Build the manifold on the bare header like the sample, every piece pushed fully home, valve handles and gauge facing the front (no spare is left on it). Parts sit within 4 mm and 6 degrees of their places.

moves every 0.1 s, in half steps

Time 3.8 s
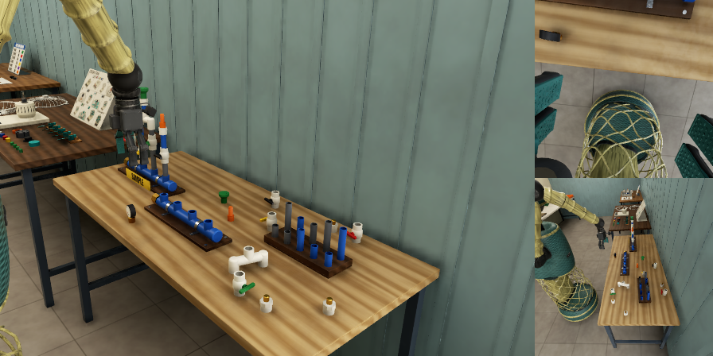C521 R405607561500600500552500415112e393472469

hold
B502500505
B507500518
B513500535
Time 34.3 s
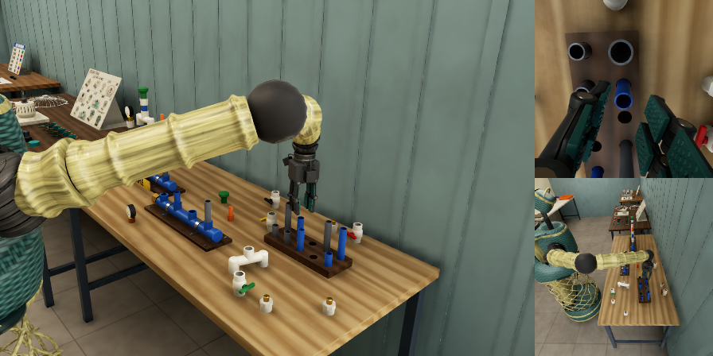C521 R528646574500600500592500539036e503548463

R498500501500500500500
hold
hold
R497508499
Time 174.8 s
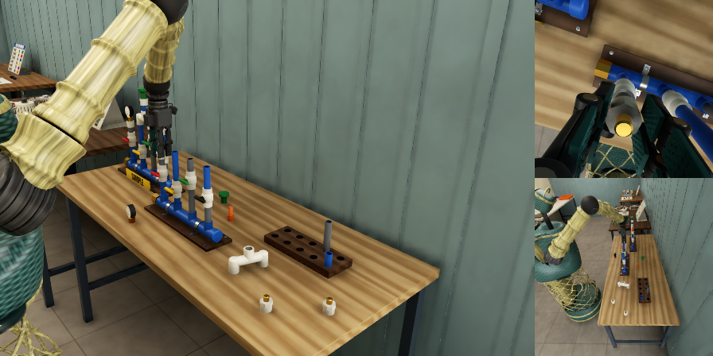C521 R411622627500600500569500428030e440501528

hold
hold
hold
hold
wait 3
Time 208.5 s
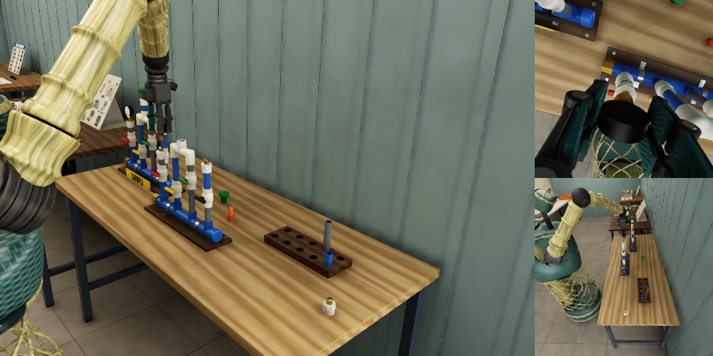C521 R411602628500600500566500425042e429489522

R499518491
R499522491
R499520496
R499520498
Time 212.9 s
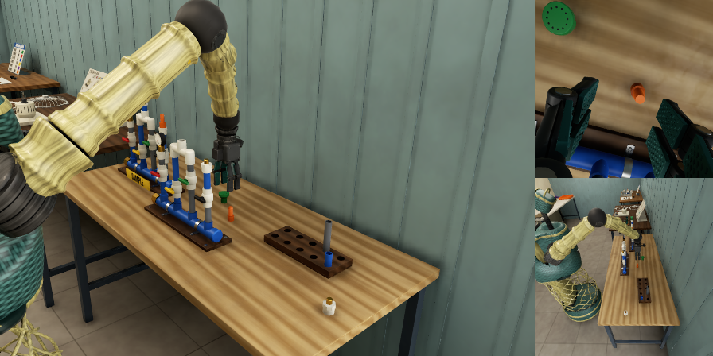C521 R468649616500600500567500425060e462515522

R524554464
R512538479
R506524491
R501510497
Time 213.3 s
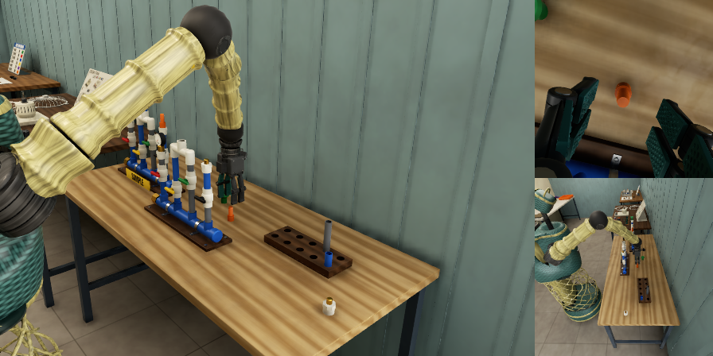C521 R471656612500600500566500425060e464518522

hold
R500498500
hold
R500502500500500500478
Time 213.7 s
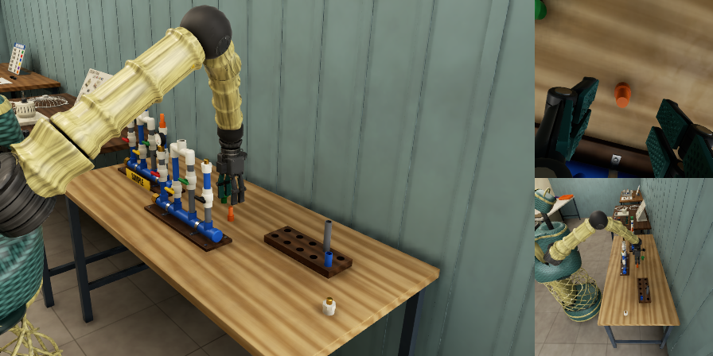C521 R471656612500600500566500425060e464518522

R498510501
R498524501
R498544501
R500562500e509536523
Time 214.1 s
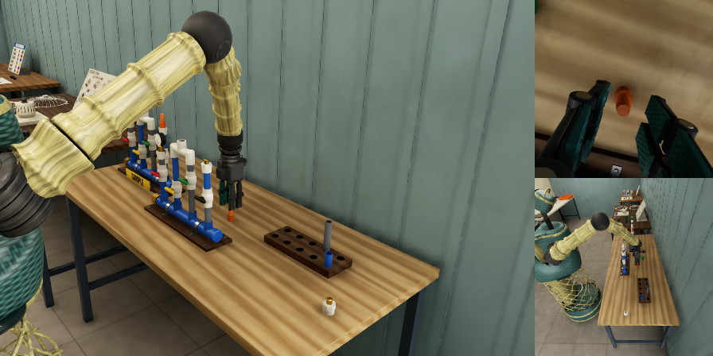C521 R470664612500600500567500425038e464521525

R501560502e510538522
R500550500
R498532501
R497520499
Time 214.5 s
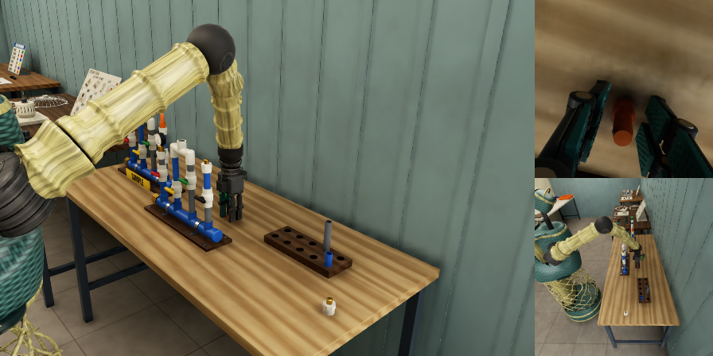C521 R470673612500600500566500425038e466528529

hold
R500502500
hold
hold
R500498500500498500462
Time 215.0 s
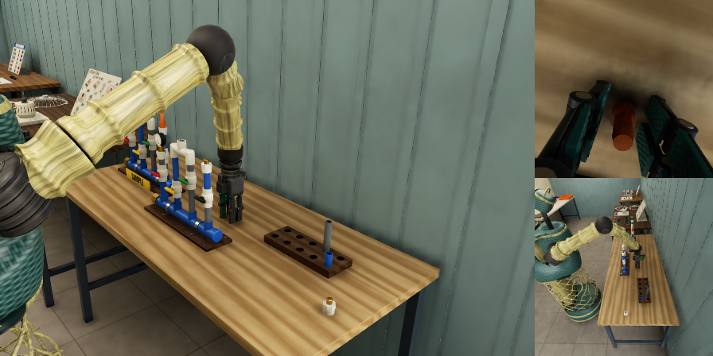C521 R471674612500600500567500425038e466528529

hold
R500500500500500500500
R498500501
hold
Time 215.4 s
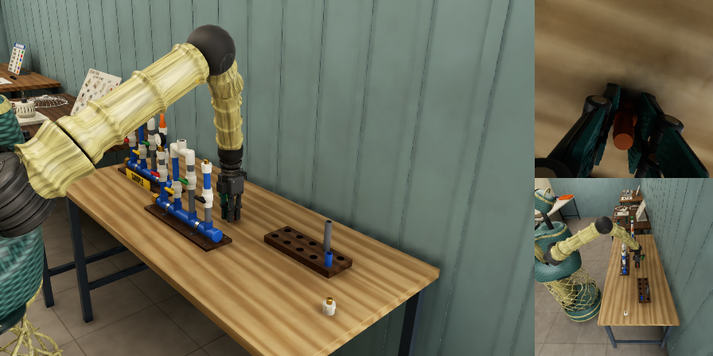C521 R471674612500600500567500426019e466528529

hold
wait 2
R500488500
R499472498
R499444498
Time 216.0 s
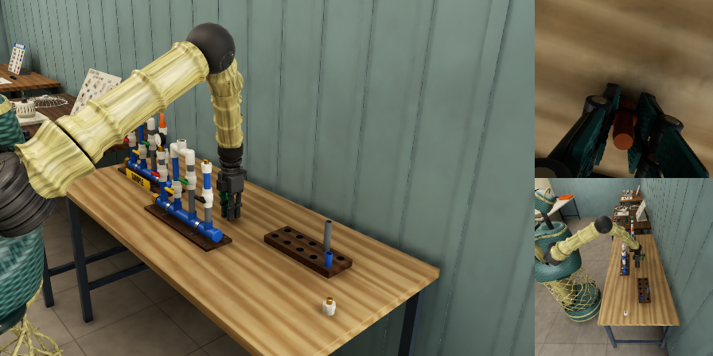C521 R471671612500600500567500426019e466526528

R499420498e496456466
R498398494e497446453
R495388486e491436445
R491382477e487432439
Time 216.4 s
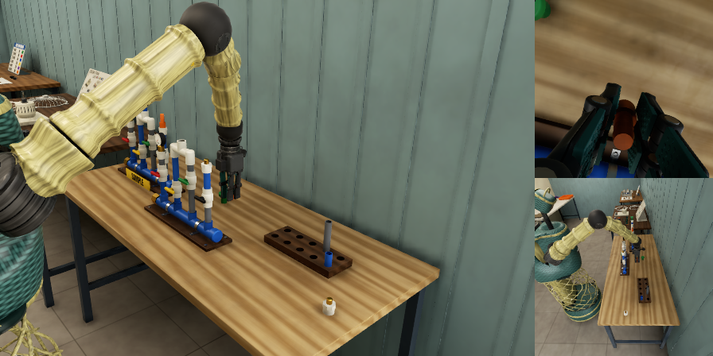C521 R470650611500600500567500426019e464514519

R487382470e484432435
R484386463e485434430
R483392454e485436425
R479396444e481438420
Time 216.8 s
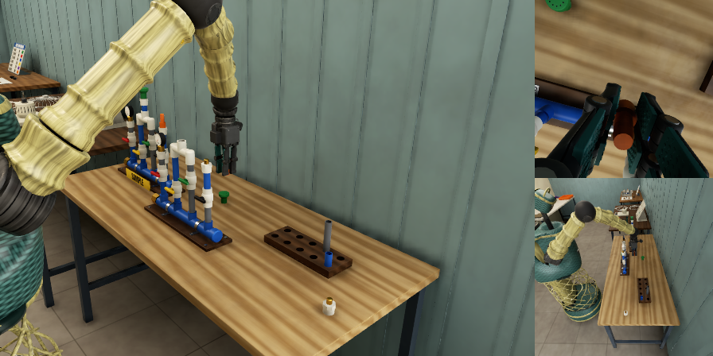C521 R467625603500600501567500426019e460499503

R475398439e480442414
R473402433e480446412
R474410431e479452410
R474424435e479460417
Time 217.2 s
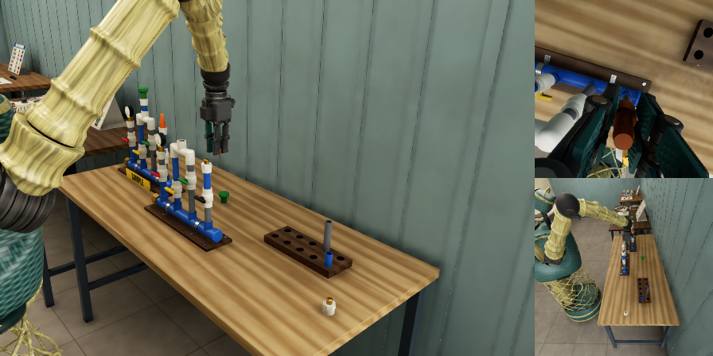C521 R462604588500600501567500426019e455487483

R475442439e483470429
R480476450e490480451
R485506464e498492472
R492522481
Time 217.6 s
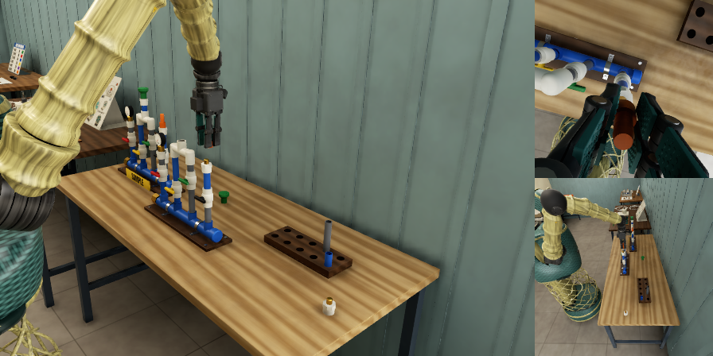C521 R457597577500600500567500426019e453482471

R497520492
R499512498
hold
R500500500
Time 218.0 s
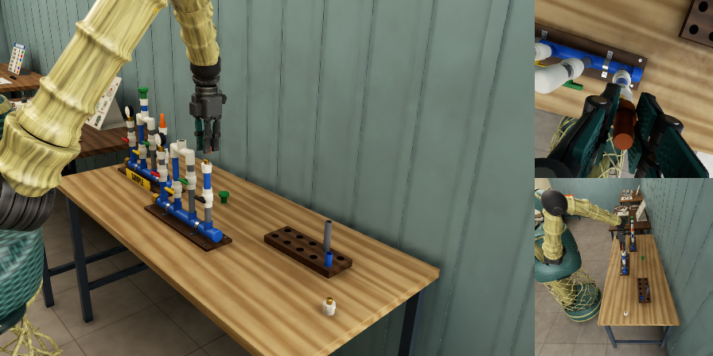C521 R457600576500600500567500426019e453482472

hold
hold
R496508501
R493518500
R494522502499500503500
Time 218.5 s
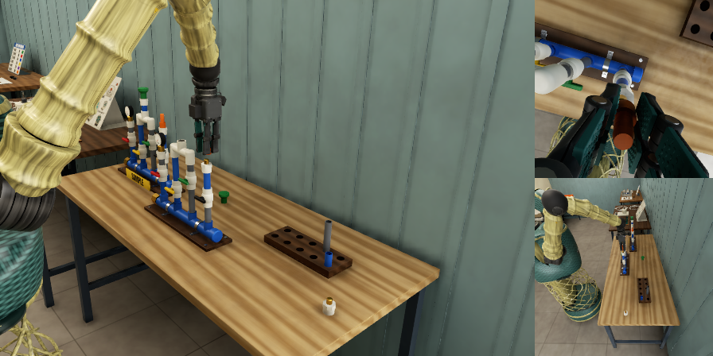C521 R456602576500600500567500426019e453482473

R496520501
R498520501
R498520501
R498518501
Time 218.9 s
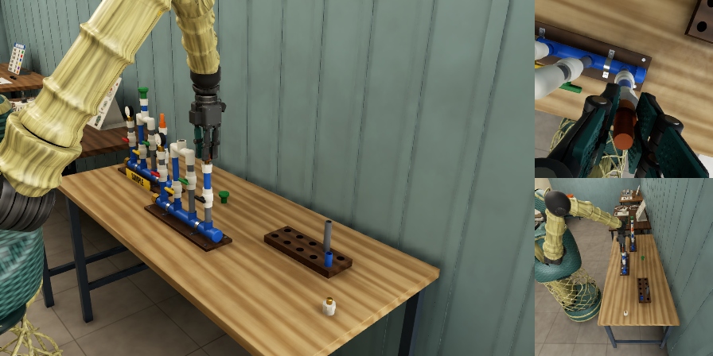C521 R456607577499600500567501426019e454484475

R499516498
R499516498
R500516500
R500518500
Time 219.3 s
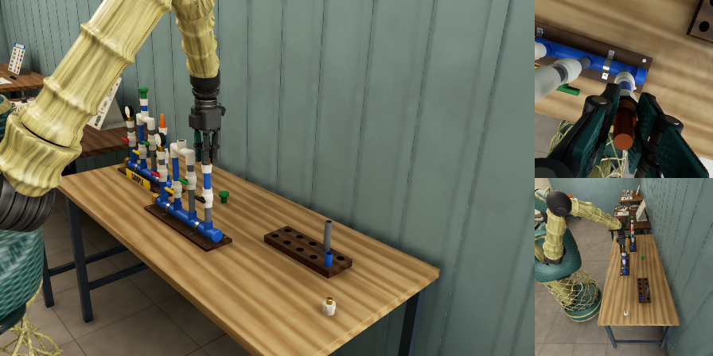C521 R456609577499600500567501426019e455484477

R500520500
R500516500
R500512500
R500506500
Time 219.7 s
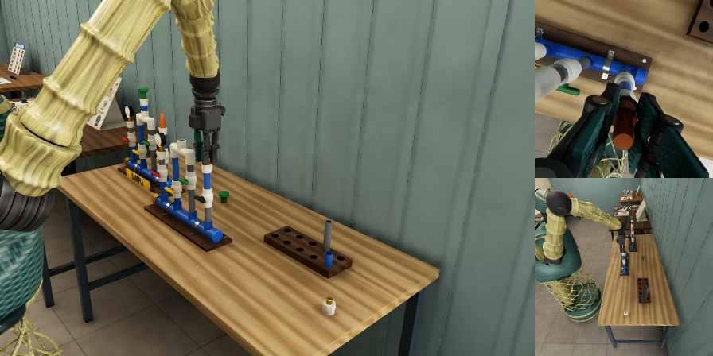C521 R456609577499600500567501426019e454484477

R500504500
R500502500
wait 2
R500508500
R500514500
R500520500
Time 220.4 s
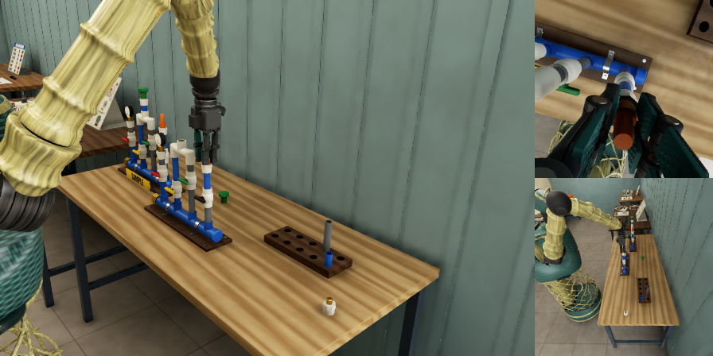C521 R456609577499600500567501426019e454484477

R500526500
R500530500
R502532499
R502534499
R502532499
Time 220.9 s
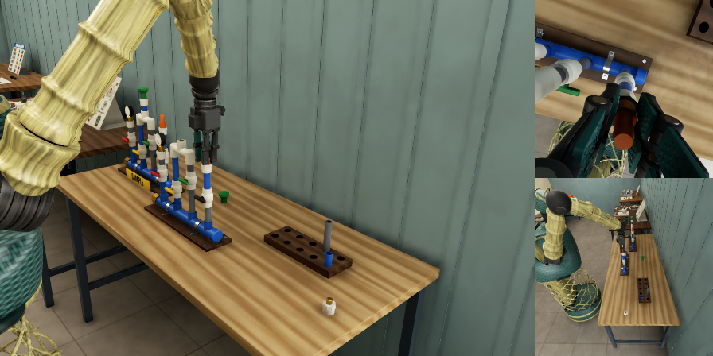C521 R456609577499600500567501426019e454484477

R502524499
R502514499
R502512499
hold
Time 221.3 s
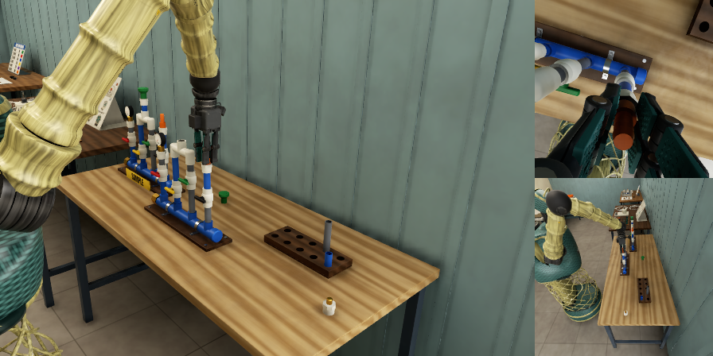C521 R456609577499600500567501426019e454484477

hold
R501500502
hold
hold
hold
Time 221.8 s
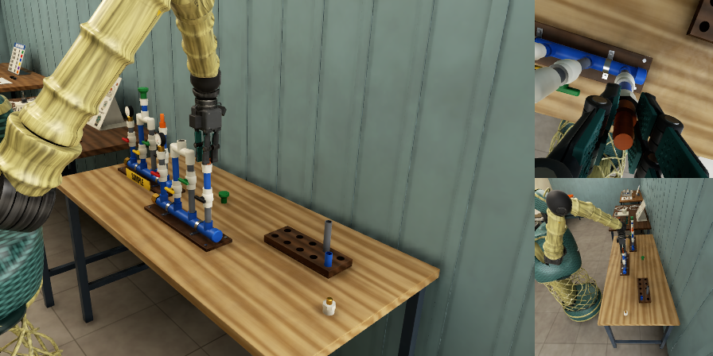C521 R456609577499600500567501426019e454484477

R499500498500500500510
R500500500500500500503
hold
R498500501
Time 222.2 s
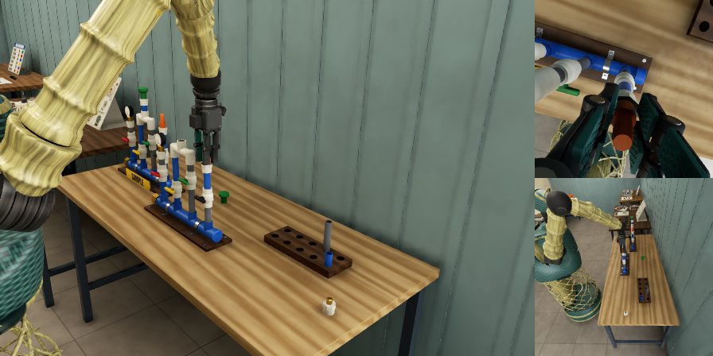C521 R456609577499600500567501426022e454484477

hold
hold
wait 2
R499494498500500500518
R499480498
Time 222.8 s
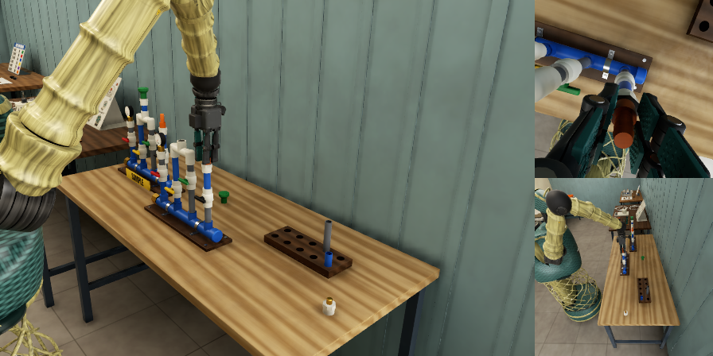C521 R456608577499600500567501426027e454483477

R499452498
R502428499e488486462
R514426493500498500500e496490456
R533442484499496498500e506496457
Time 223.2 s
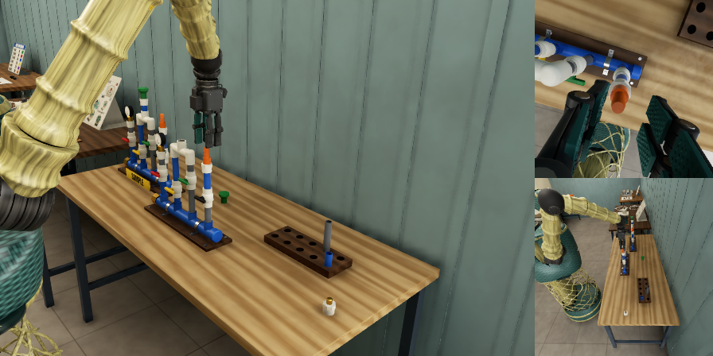C521 R458594575499600500568501426040e452481469

R558478472499496498500e523510460
R580514461500496500500
R591542456500496500500
R596558456500494500500e551538472
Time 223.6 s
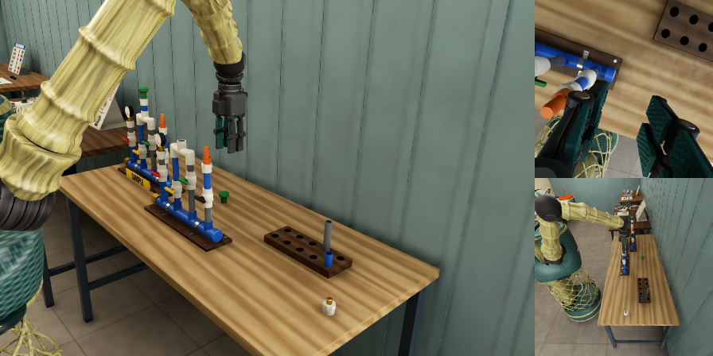C521 R476598567499600500570501429040e459485461

R592566458499494498500e555542474
R593570455499496498500e553544478
R593570455501496497500e548542479
R591570456501494497500e547546480
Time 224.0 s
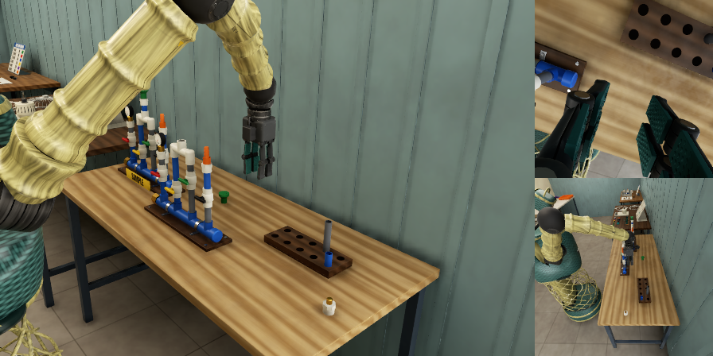C521 R497613557499600500573501432040e471495455

R591570456501494497500
R591570456499494498500
R591568456499494498500e544552482
R591570456e545556481
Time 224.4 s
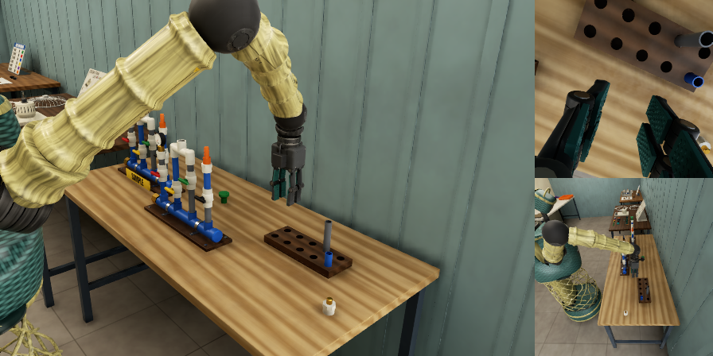C521 R517628547499600500576500435040e481506451

R594570457502496499500e542556483
R591570459502494499500e539556485
R582570460501494497500e536556489
R574568463501494497500e533552494
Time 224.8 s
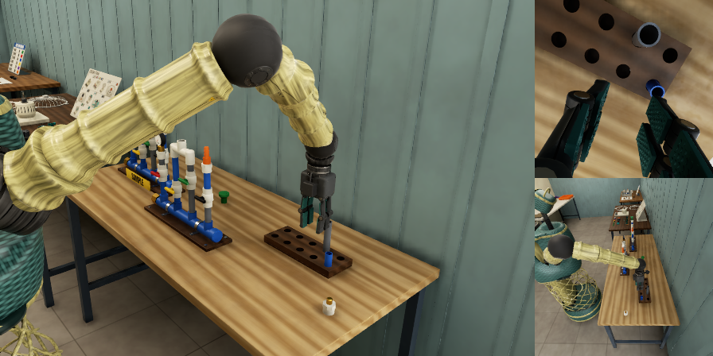C521 R536644538499600500578501438040e490519447

R560560471e527546501
R542552480499498498500e522538504
R523536491499498498500
R509522496
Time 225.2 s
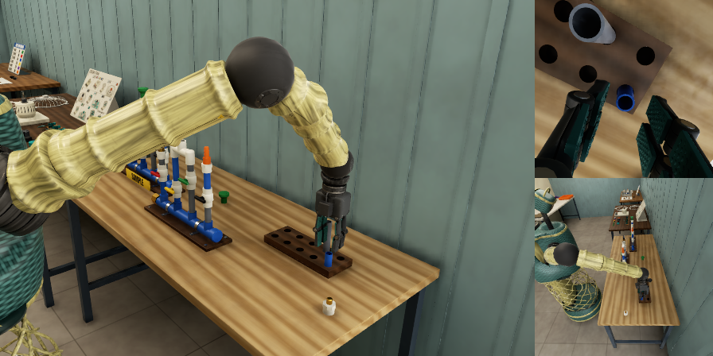C521 R545655534499600500580500440040e495528448

R500510500
R498502501
hold
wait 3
R497498502
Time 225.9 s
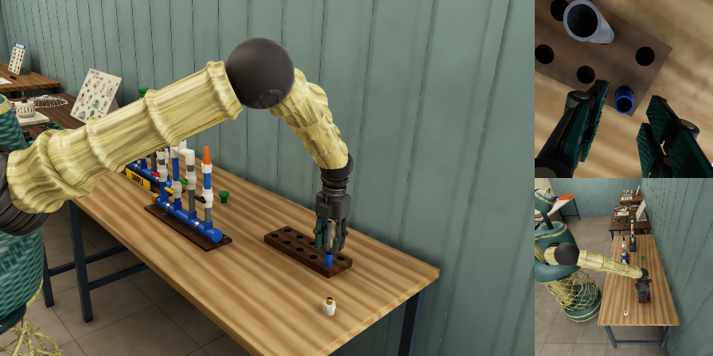C521 R545655534500600500580500440040e496528448

hold
hold
hold
R500512500500500500496
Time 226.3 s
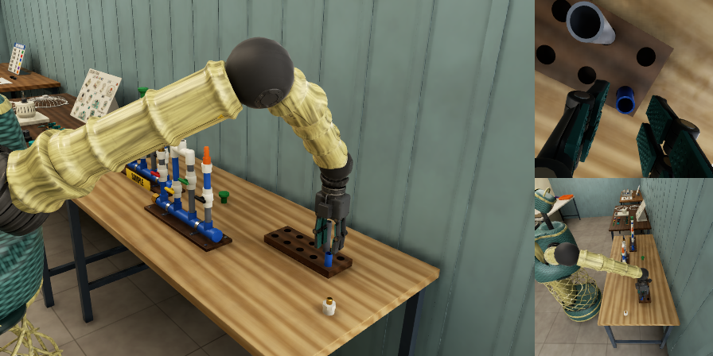C521 R545655534500600500580500440040e496528448

R502528499
R500544500
R500550500
R500540500e510522510
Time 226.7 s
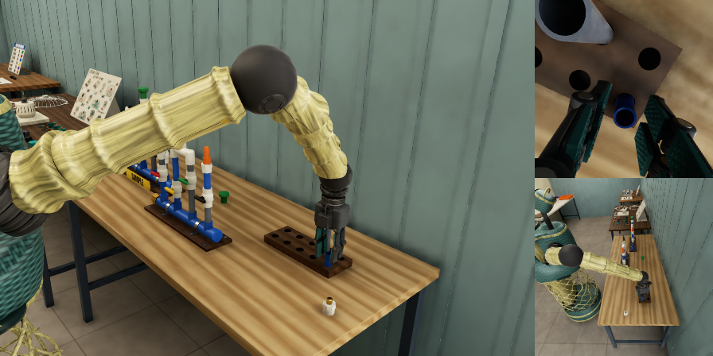C521 R545664534500600500580500440036e497532452

R500524500e507516503
R500510500
hold
hold
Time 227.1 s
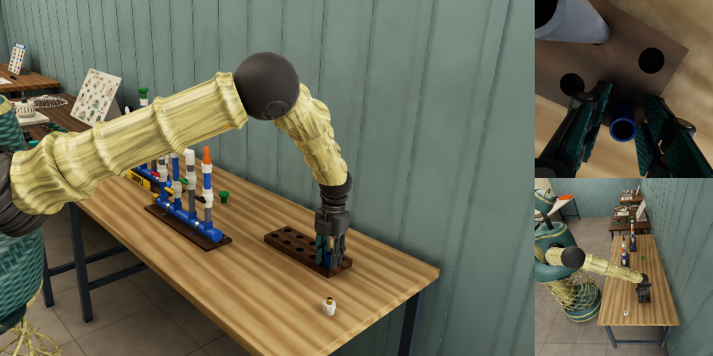C521 R545668534500600500580500440036e498534452

R498498501
R498498501500498500464
hold
hold
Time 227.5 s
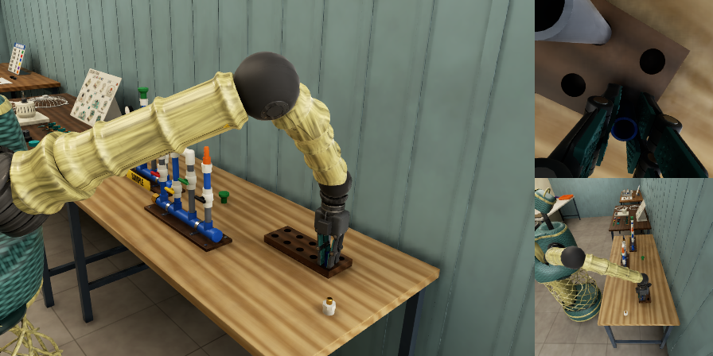C521 R545667534500600500580500440017e498534452

hold
hold
hold
R500486500
R498466501500502500500
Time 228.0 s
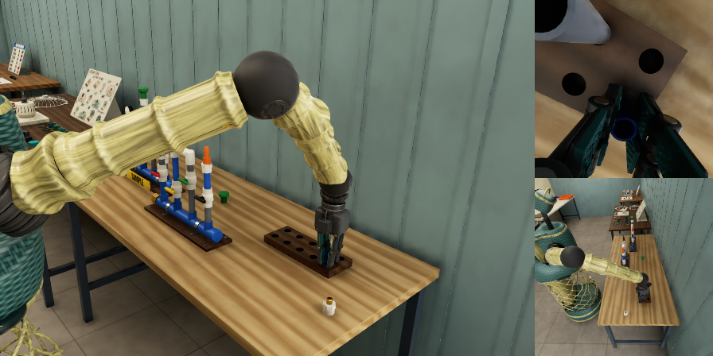C521 R545666534500600500580500440016e498534452

R495436503
R491412511499502498500e479458480
R476400531499504498500e474452494
R459402553500504500500e470446516
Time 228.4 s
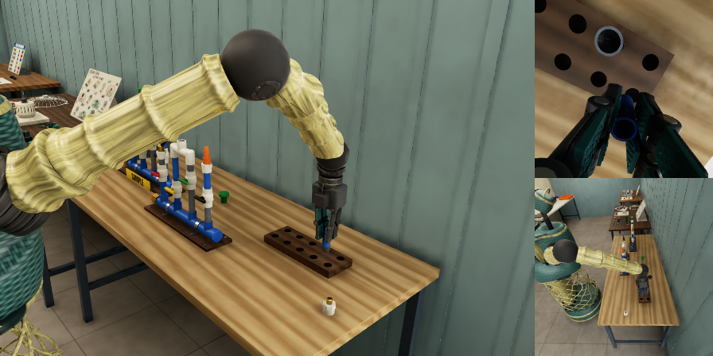C521 R542647539501600501579500438016e494525449

R444412573498504501500e469448536
R434422584498504501500e471452549
R425434586500504500500e469456553
R420442585501504502500e467458554
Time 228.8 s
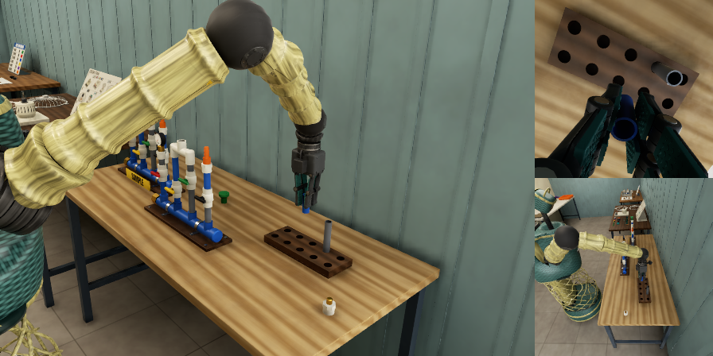C521 R527631557501600500577499436016e487514459

R416446582501504502500e464460554
R415446581500504500500e463462552
R409446575500504500500e461462549
R405444570501504502500e459460546
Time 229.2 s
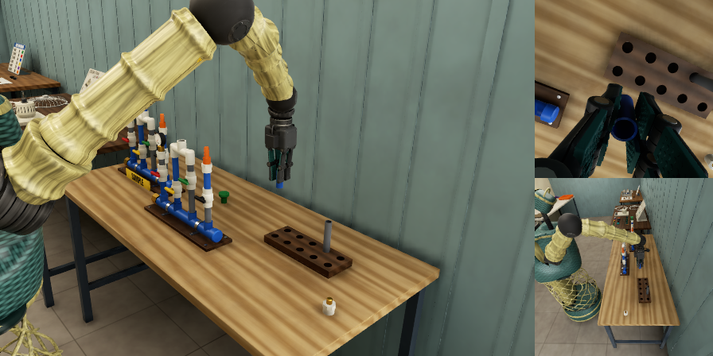C521 R507619574501600500574499433016e478505471

R403444567501506502500e455460544
R401446564e454462542
R399446558500504500500e450462537
R396444553501504502500e448462534
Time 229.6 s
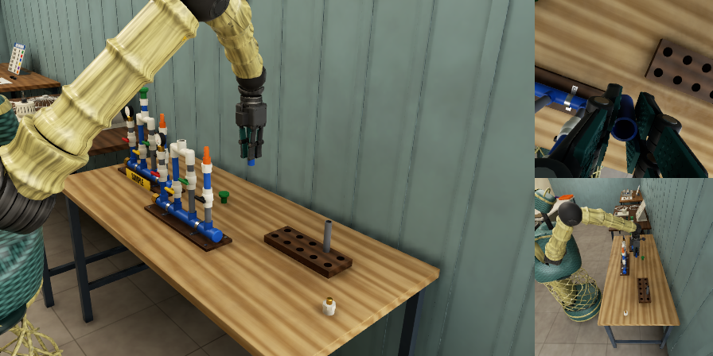C521 R485607588501600500572499431016e467496480

R392446548501504502500e446462530
R391446544501504502500e444462529
R390448537500506500500e444464524
R387450534
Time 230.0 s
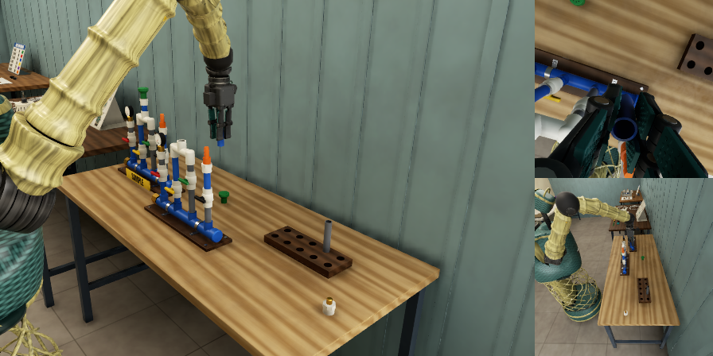C521 R461595597501600500569499428016e454487487

R388454529501504502500
R392460524499504503500
R408474518499504503500e457480515
R429488513e470488513
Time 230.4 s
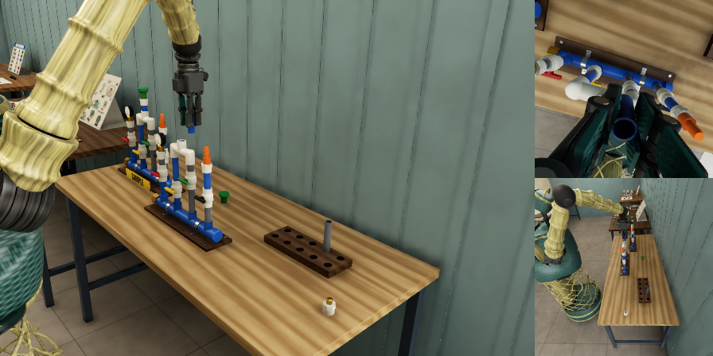C521 R439588601501600500567500426016e441480491

R456502506e482494510
R478512503e494498509
R491510501e501502504
hold
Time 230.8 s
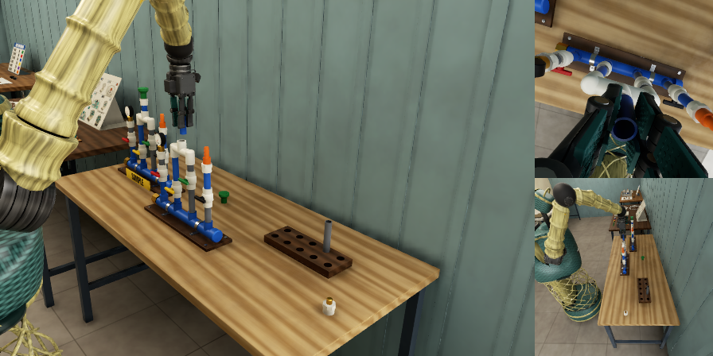C521 R434590602500600500567500426016e439479493

hold
hold
hold
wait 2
R502502499
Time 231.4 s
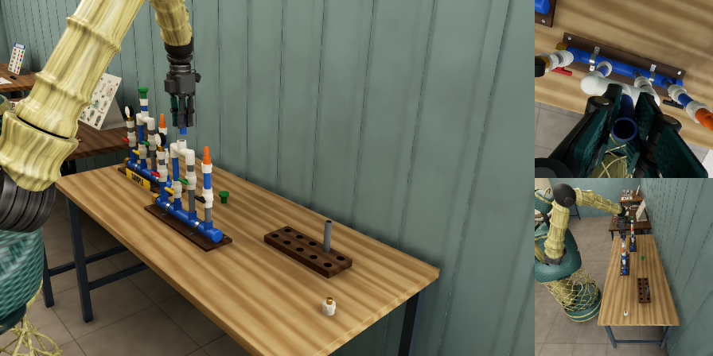C521 R435590602500600500567500426016e439480493

hold
hold
hold
R493508500
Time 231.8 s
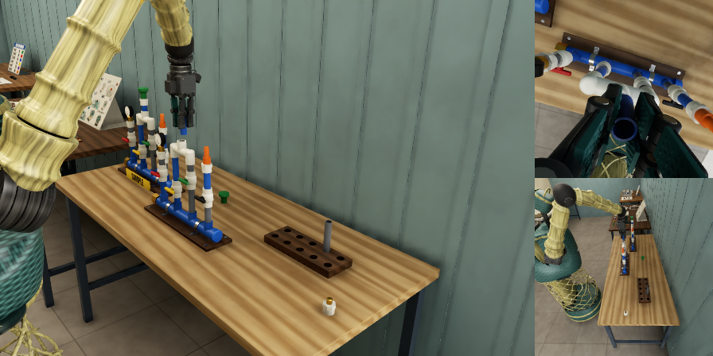C521 R435590602500600500567500426016e439480493

R489516498502500499500
R489518498
R493516497
R497518499
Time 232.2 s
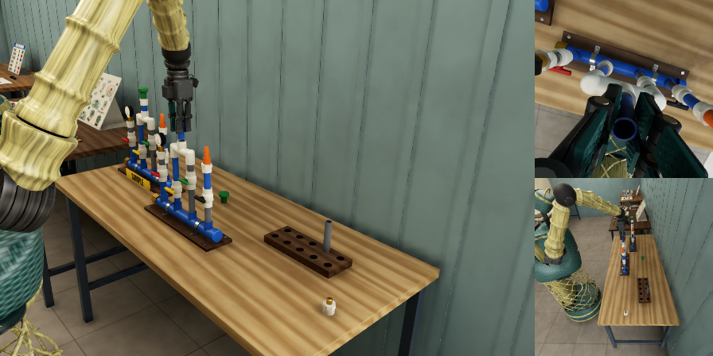C521 R433594601500600501567500426016e438480494

R500520500
R500522500
R500522500
R500528500e511510509
